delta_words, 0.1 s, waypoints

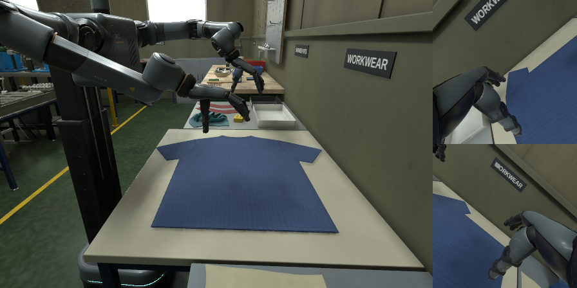R 23 218 683, 34 94 3, 94 -34 7, 96, tips 17 -13 122, 29 106 123, 6 107 125, -18 107 121. L 124 200 1053, 0 100 0, -99 0 10, 96, tips 17 13 122, 29 -106 123, 6 -107 125, -18 -107 121. Base. Camera 1268, 0 39 92, 100 1 0

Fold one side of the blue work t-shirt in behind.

R left 20 down 30 near 49 tipnear 1 cw 3t500500500i500500500m500500500r500500500 L left 1 B500500500
